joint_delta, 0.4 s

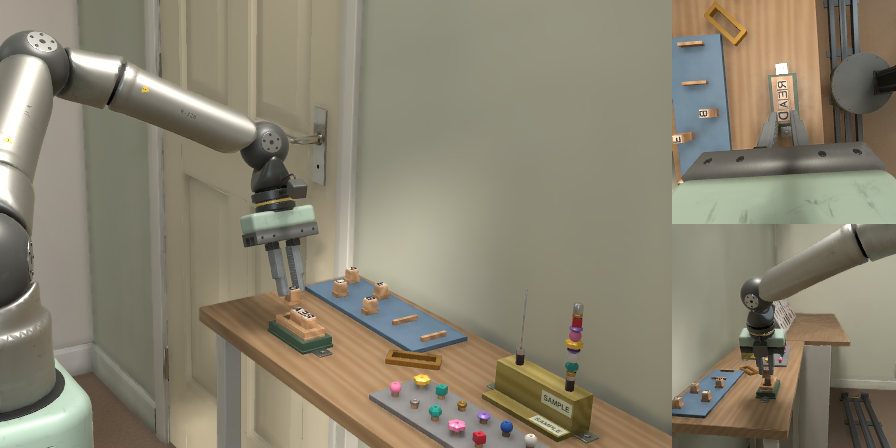R joints -67 62 -68 100 39 60 80, 530 127 76, 0 -38 -93, -100 -1 0, 17. Torso joints 494. Camera -218 -1070 622, 54 78 -30, 83 -56 3

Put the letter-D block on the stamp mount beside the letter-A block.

R506511514501509487502495
